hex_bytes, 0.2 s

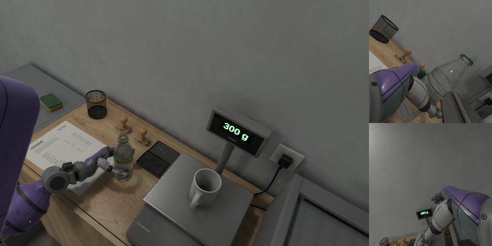R 149 283 24, -39 48 79, 73 -36 58, 96, tips 15 -12 123, 21 106 124, 4 106 125, -13 107 122. L -79 711 502, 99 14 -5, -5 0 -100, 80, tips 15 -1 125, 21 -96 126, 4 -96 125, -12 -98 122. Camera 792, 11 70 71, 99 -16 0

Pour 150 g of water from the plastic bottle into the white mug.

8008008008008008000008008008008008008008008008008008008008017FB88B8008008001CF800800800800800800800800800800800800
